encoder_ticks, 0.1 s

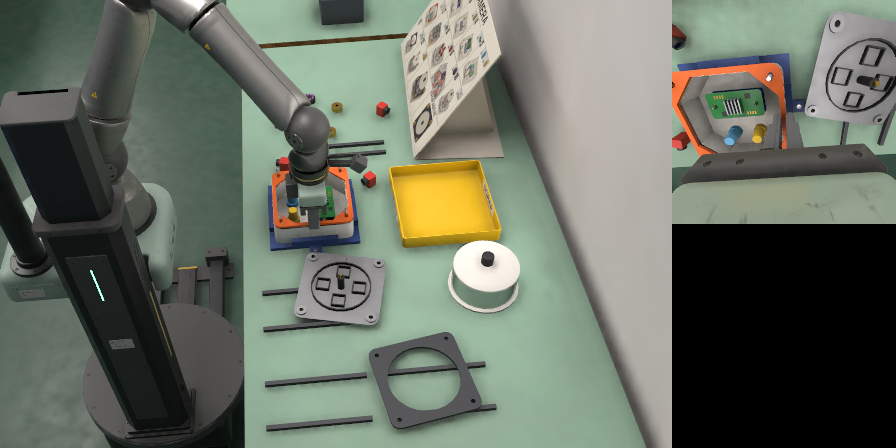R joints 67 21 -50 116 21 52 -39, -103 -406 862, 0 0 -100, -100 -1 0, 6. Torso joints 383. Base. Camera -1079 -398 1912, 67 -3 -74, -8 -100 -3
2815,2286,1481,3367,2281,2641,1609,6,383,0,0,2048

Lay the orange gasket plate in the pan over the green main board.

2818,2289,1483,3368,2284,2639,1605,0,383,0,0,2048
